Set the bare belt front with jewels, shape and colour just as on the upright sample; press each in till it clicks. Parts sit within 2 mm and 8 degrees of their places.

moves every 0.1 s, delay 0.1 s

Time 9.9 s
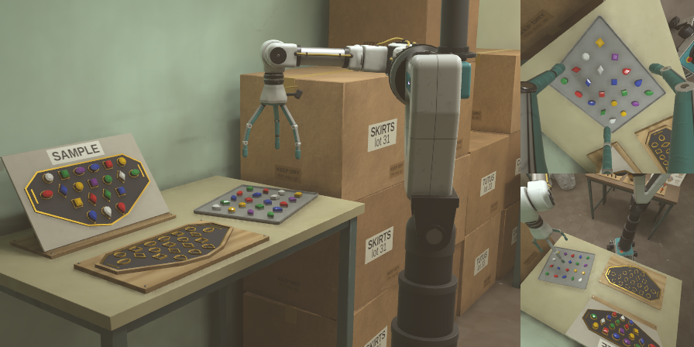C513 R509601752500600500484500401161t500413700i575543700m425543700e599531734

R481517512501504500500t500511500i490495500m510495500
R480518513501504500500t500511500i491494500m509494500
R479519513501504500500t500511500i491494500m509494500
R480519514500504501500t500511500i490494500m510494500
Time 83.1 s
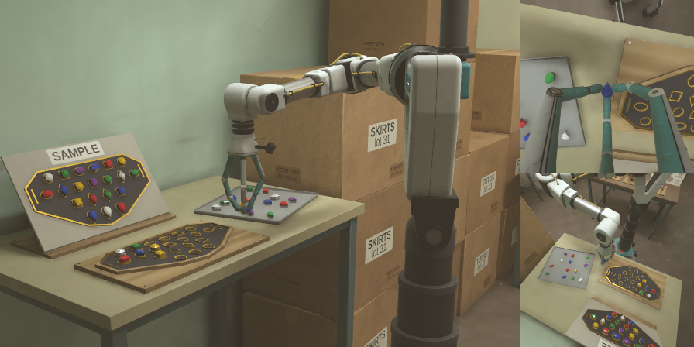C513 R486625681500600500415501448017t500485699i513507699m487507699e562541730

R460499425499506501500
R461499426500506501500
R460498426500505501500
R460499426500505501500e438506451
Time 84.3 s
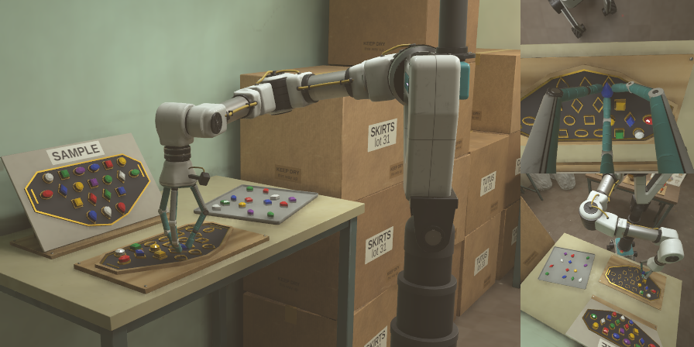C513 R453630622501600500407501464017t500485699i513507699m487507699e511550693

R501500499500500501500
hold
hold
R501502499
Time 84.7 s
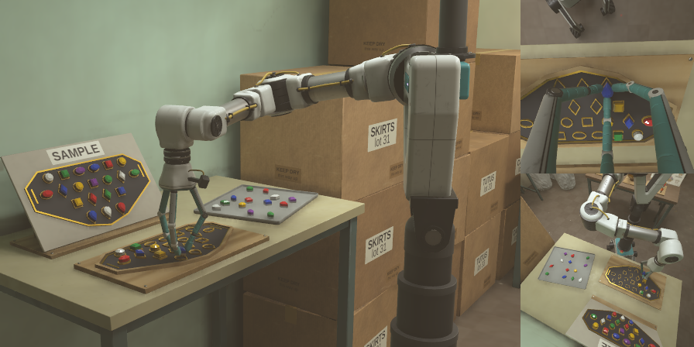C513 R453630622500600499407500464017t500485699i514508699m487507699e511550693

R501505499
R501508499
R501507499
R501505499
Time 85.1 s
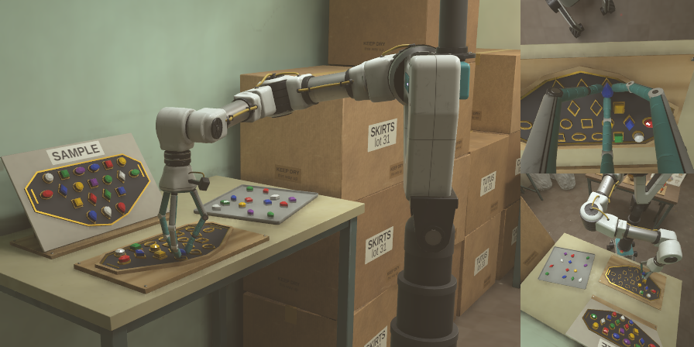C513 R453632622500600499407500464017t500485699i514508699m487507699e511551692

hold
hold
Rt500504499i494496498m504497499
R501499499t500501500i498499500m501499500
R501498499t500499500i501500500m499500500
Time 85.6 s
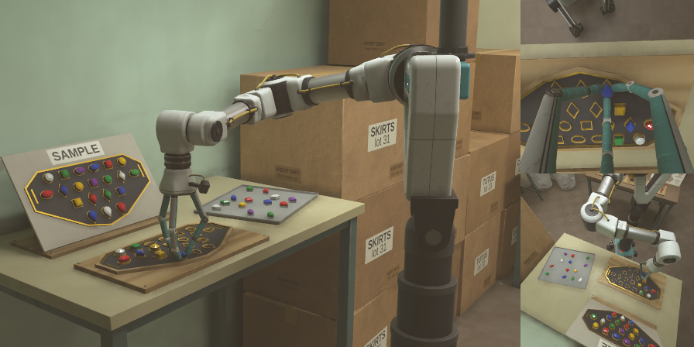C513 R453633622500600499407500464017t500485699i514508699m487507699e511552692

R501497499t500499500i501501500m499501500
R501492499t500498500i502501500m499501500
R502486498t500498500i502501500m498501500
R507485494t500495500i504502500m495503500
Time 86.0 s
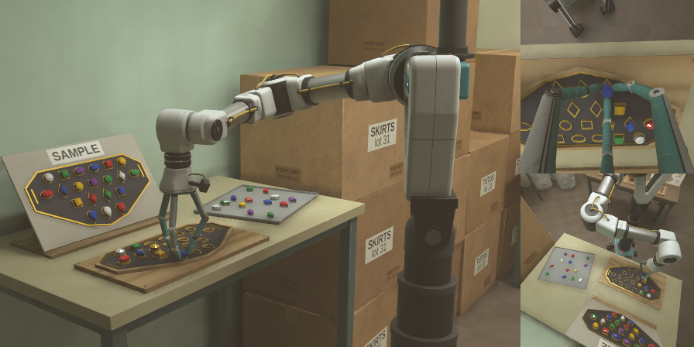C513 R453632622500600499407500464022t500483699i516509700m486509699e512552692

R512488490
R515494487t500497500i503502500
R514498487t500498500
R510504491m499500500
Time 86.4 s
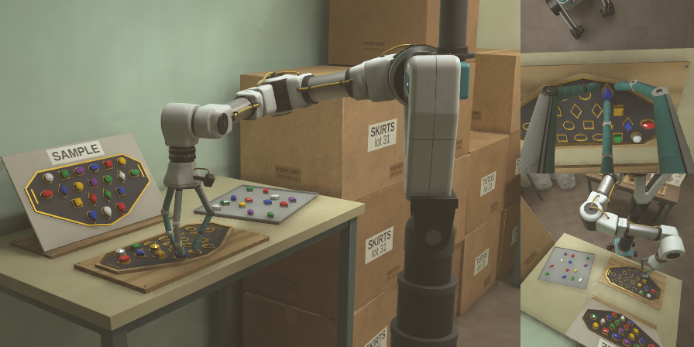C513 R456629619500600499407499464031t500478699i520511700m481511699e511550693

R506509495
R503512497
R502513498
R502513498
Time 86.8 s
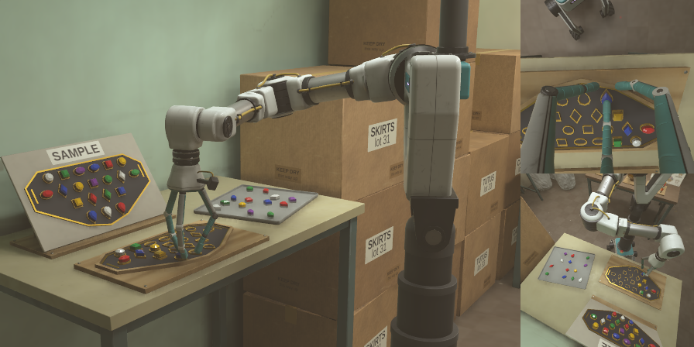C513 R458630617499600500407499464032t500477699i520511700m481510698e511551692

R503511499500500498500m499502503
hold
R504510498m498503505
Rm498503505
Rm498504505
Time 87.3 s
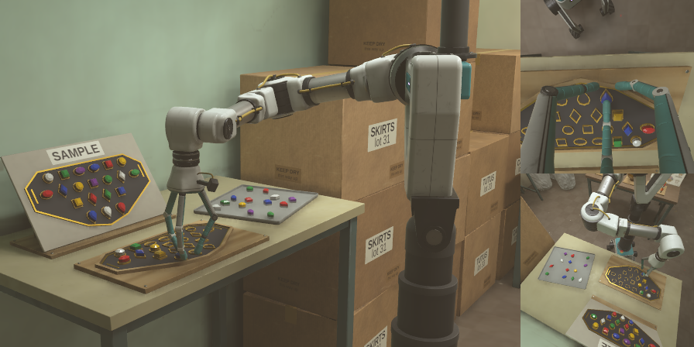C513 R457631618498600501407498464032t500477699i520511700m481510697e511552692

R504505499499499498500m498504505
R505496501499497498500m497505505
R507488509499492498500m497505505e506489512
R510483522500486498500
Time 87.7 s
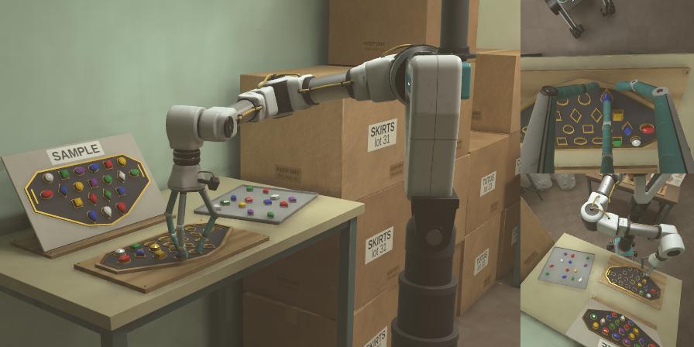C513 R458630618499600500407499463033t500477699i520511700m481512700e511552692

R514482537500481499500
R519486549500478499500m501498498
R521492557500476500500m502497497
R522495561500476500500
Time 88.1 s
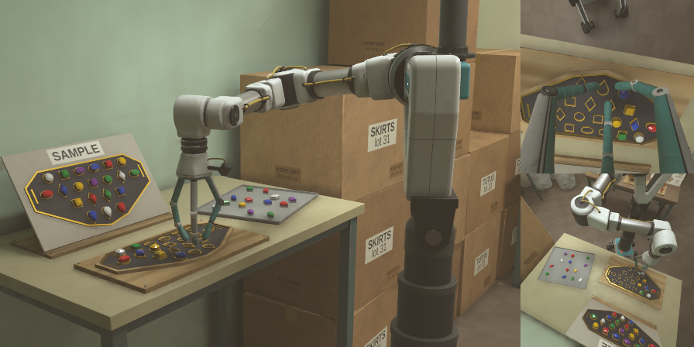C513 R463625630500600500417500444034t500477699i520511700m479513702e517547701

R522497562500476500500
R523498563500476499500e547488539
R523499562500476499500
R522499562501476500500
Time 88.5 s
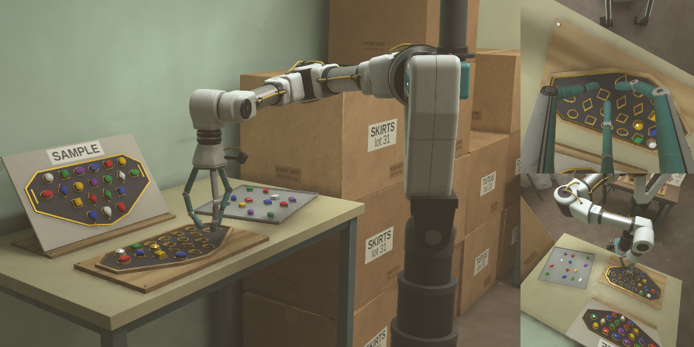C513 R469625651500600499436499424033t500477699i520511700m480512700e532545715

R523499562501476500500
R522499563501476500500
R522499563501476500500
R522499563501476500500
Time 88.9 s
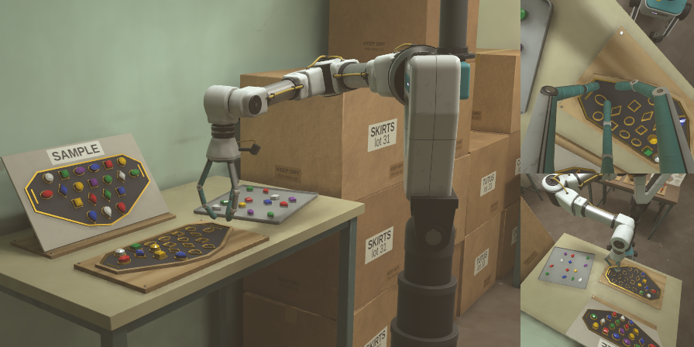C513 R477625672500600500459500409033t500477699i520511700m480512700e548541725

R523498563500476500500
R523498562500475500500
R523499562500475500500
R523500562501476500500
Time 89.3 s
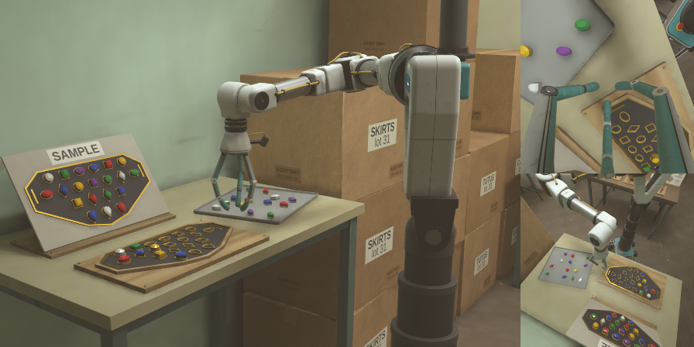C513 R484625693500600499485499401033t500477699i520511700m480512700e565539731

R521502559501476500500
R519506552501476500500
R515511541501478500500
R510515527501481500500
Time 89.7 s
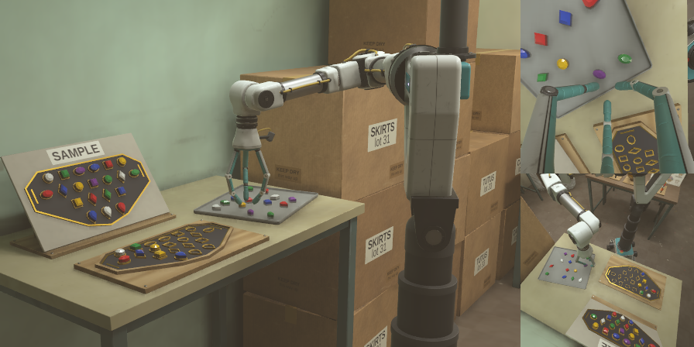C513 R490626712500600499512499401033t500477699i520511700m480512700e578537734

R506514516501486500500
R503509506
hold
hold
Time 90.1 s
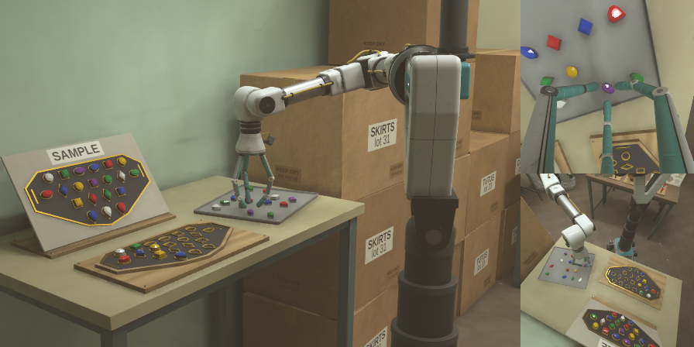C513 R492631718500600500527500404033t500477699i520511700m480512700e581538734

hold
hold
R501505499
R501511499500501500500e496498500
R501514499e497499500
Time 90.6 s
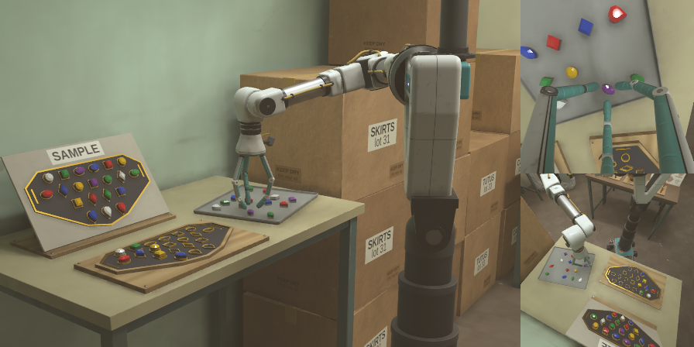C513 R492632718500600500527500404033t500477699i520511700m480512700e581538734

R500512499e495501499
R500508498
hold
hold
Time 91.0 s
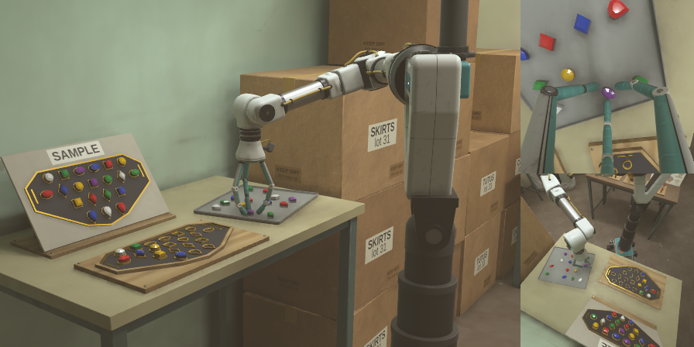C513 R492636718500600500527500404033t500477699i520511700m480512700e580538734

R501499499
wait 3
Rt500502501i497499500m503498500
Rt500507501i492496500m508495500
Rt500511500i489494500m511494500
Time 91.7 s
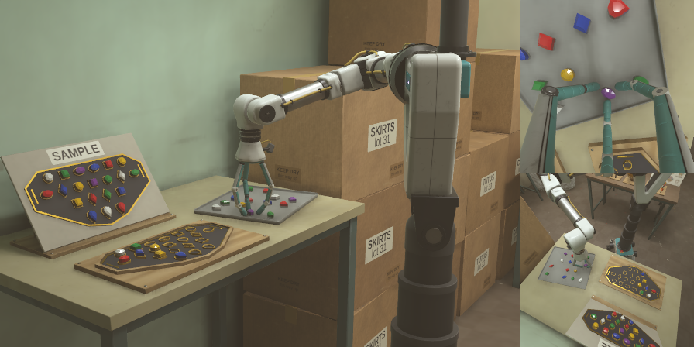C513 R492636718500600500527500404030t500478700i519511700m482511700e580538734

Rt500504499i496498499m504497499
Rt500507497i492495496m509495496
Ri491494496m510494495
Rt500507498m509495497
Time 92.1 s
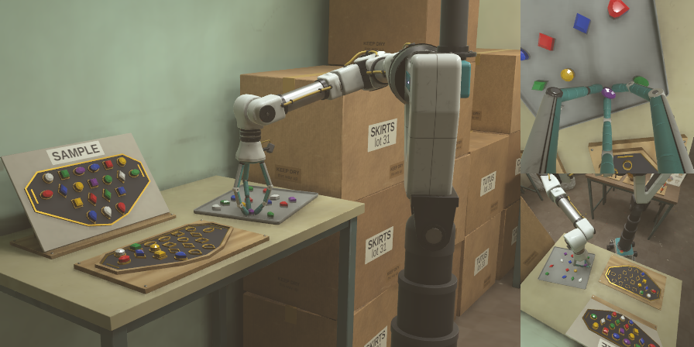C513 R492636718500600500527500404018t500484699i513508699m487507699e580538734

Ri491495497
hold
hold
R500485498500501500500
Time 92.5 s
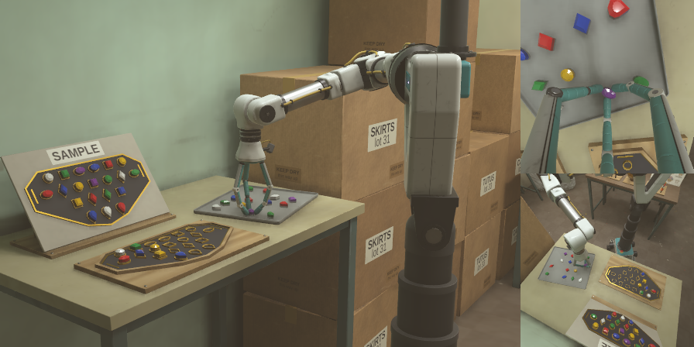C513 R492636718500600500527500404017t500485699i513508699m487507699e580538734

R498473496500503500500
R488466484500508500500
R477469470500514500500
R463479453500518500500
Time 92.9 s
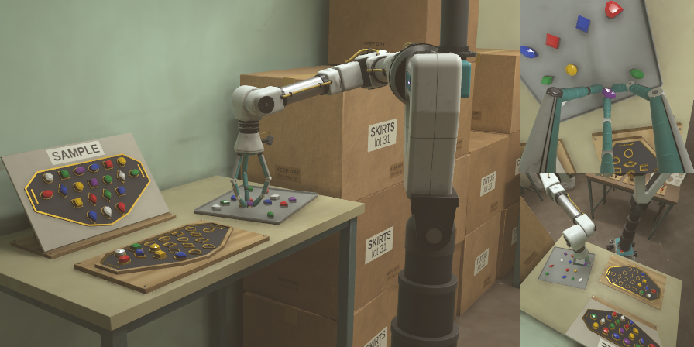C513 R490629715500600500521500402017t500485699i513508699m487507699e580537734

R453487442500520500500e442506488
R449494435500521499500e434507483
R446497433500521500500e432508478
R446498432500521500500e432508473
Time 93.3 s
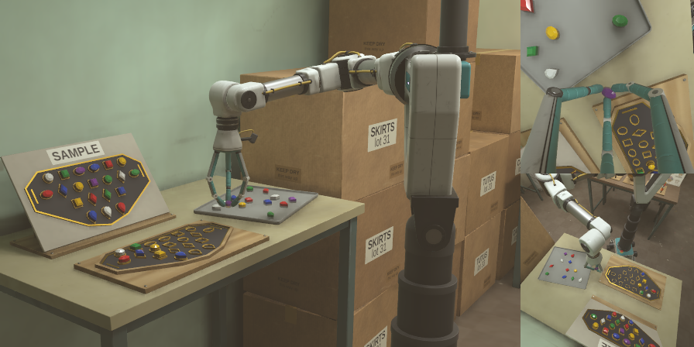C513 R475625697500600500499500400017t500485699i513508699m487507699e563538731

R446498432500521501500e433509468
R446498431500521501500e434507463
R446498431500522500500i490496497m509496497
R446498432500522500500
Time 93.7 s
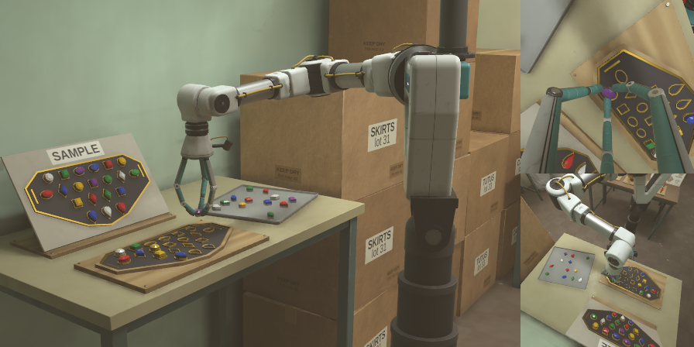C513 R457625675500600500475500403017t500485699i513508699m487507699e540541721

R447499433500521501500
R452503438500521501500
R459507447500520501500
R470513461500518501500e469508462
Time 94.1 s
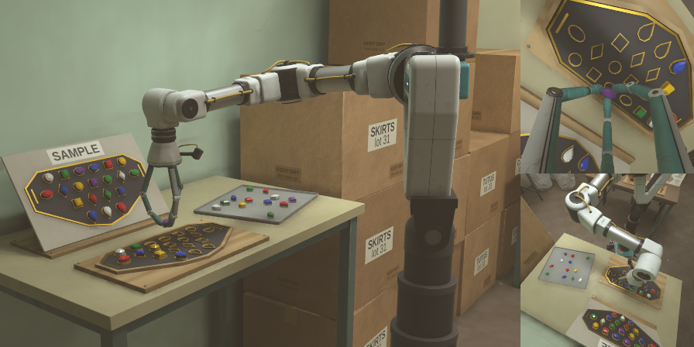C513 R439625654501600500452500412017t500485699i513508699m487508699e519544704

R481516474500515501500
R490513486500510501500
hold
hold
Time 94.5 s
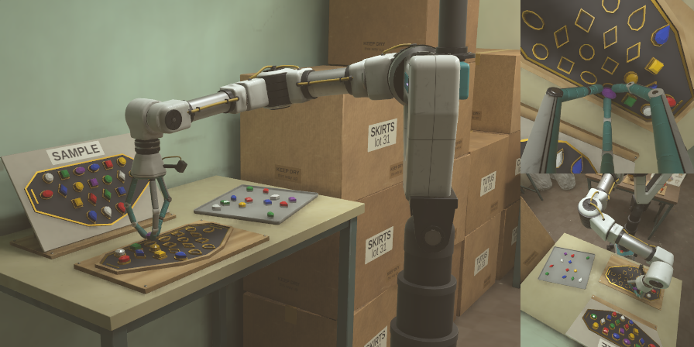C513 R433630646501600500439500421017t500485699i513508699m487508699e511546694

hold
hold
Rt500505499m510496497
hold
R501500498500501500500
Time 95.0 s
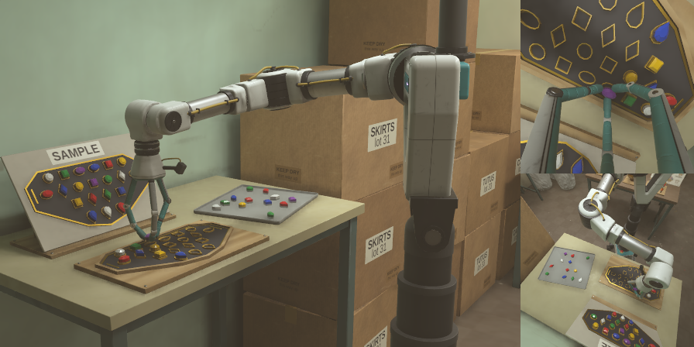C513 R432631646500600500438500421017t500485699i513508699m488508699e511546693

R502503498500502500500
R502506498500503500500
R502508499
R501506499
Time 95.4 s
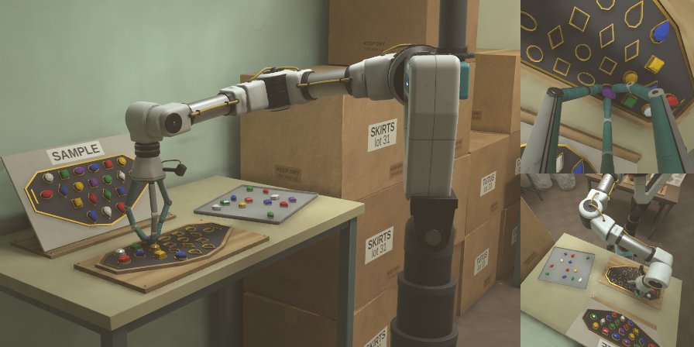C513 R433632646500600500437500423017t500485699i513508699m488508699e511547693

hold
hold
Rt500504499i493497498m507497498
Rt500501499i497499499m502499499
R501499499t500499500i501500500m499500500
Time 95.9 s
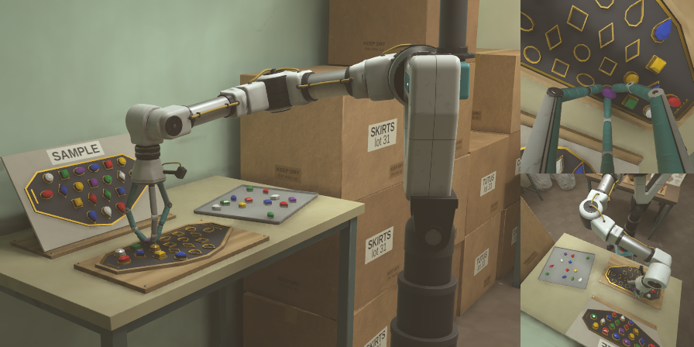C513 R433633646500600500436500423017t500485699i513508699m488508699e511548693

R501497499t500499500i501501500m499501500
R501491499t500498500i502501500m499501500
R502486498t500498500i502501500m498501500
R507484497t500495500i505503500m495503500
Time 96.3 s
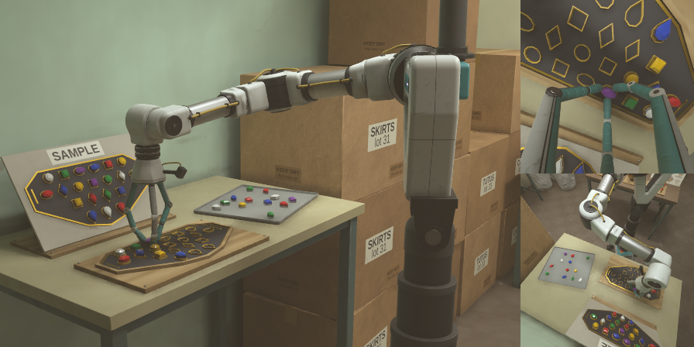C513 R433633646500600500436500423021t500483699i515509699m486509700e511548693

R513488495i504502500m495503500
R516493495t500497500
R515498495
R510504496t500499500
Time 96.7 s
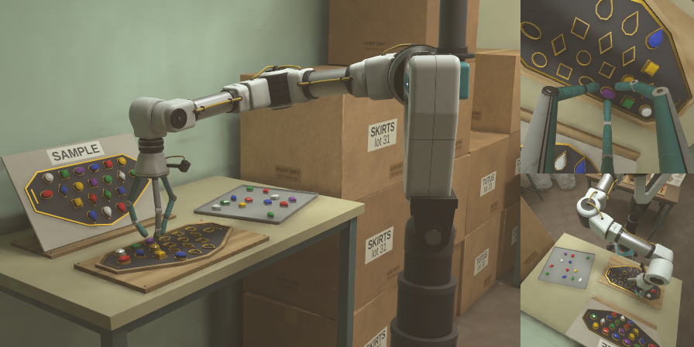C513 R435629645500600500436500423031t500478699i519511699m481511700e512546695

R506510498
R503512498
R502513499
R503513499
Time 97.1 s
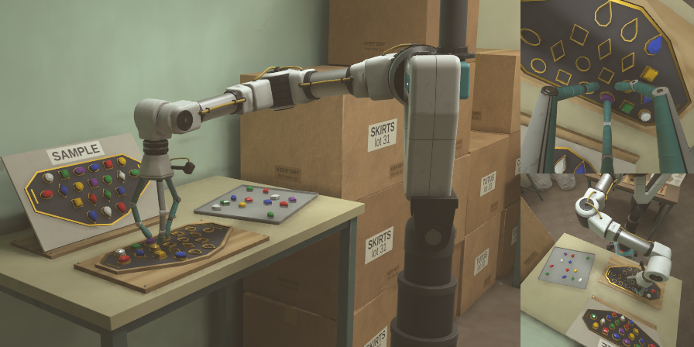C513 R437630644499600500436499423032t500477699i519511699m481511698e513547696

Rm498501503
Rm497502504
Rm497503504
R504510499m497503505
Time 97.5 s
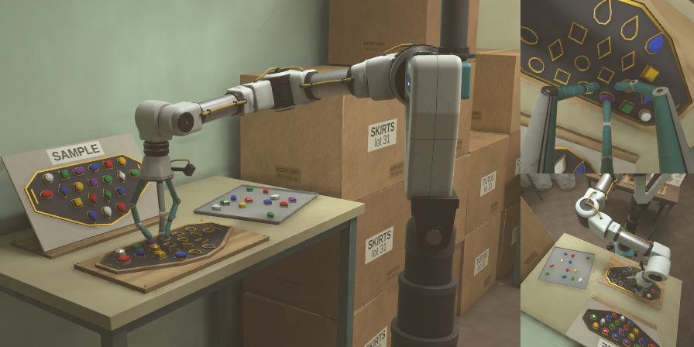C513 R437631644498600500436499423031t500477699i519511699m482510697e513548696

Rm496504505
R505504501500499498500
R506493504500498497500m496505505
R511485514500497497500m496504505e509489513
R517481529500495498500e517486523
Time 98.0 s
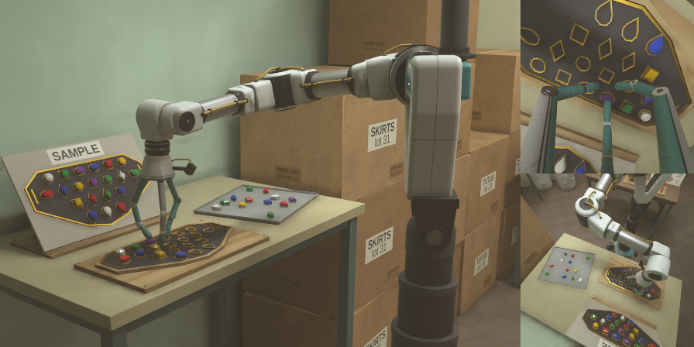C513 R438630645498600500437499423033t500477699i519511699m481512699e514547697

R524481546500493499500m499499500
R532487559500492500500m502498497
R536493568500491500500m502497497
R538497572500491500500m502498498
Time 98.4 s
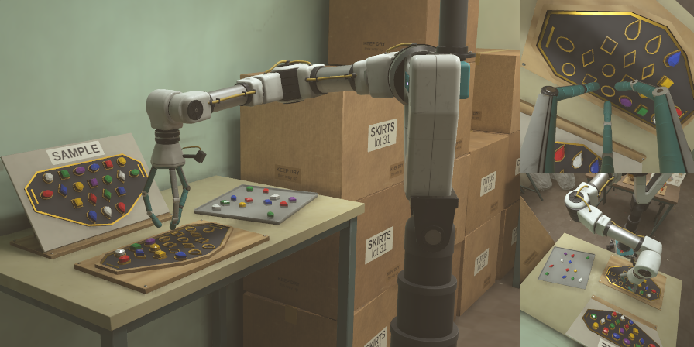C513 R444625657500600500442500419034t500477699i519511699m478513701e522543707

R538498573500491500500e552493539
R538498573501492499500e553492535
R538498573501492499500e554492531
R539498573501492499500e553493527
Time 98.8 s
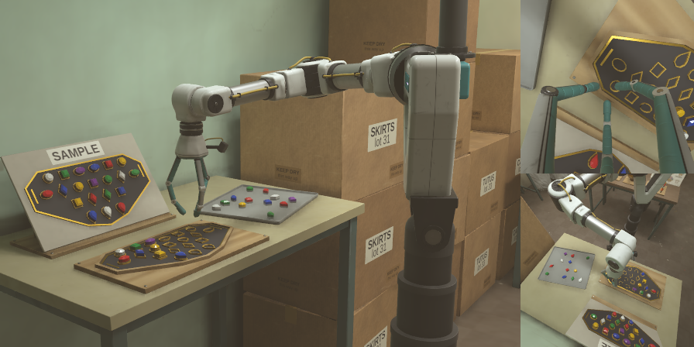C513 R456625682499600500451499413033t500477699i519511699m480511700e540541721

R539499573500492500500e554492524
R539499573500491500500
R538498573500491500500
R538498573501491500500
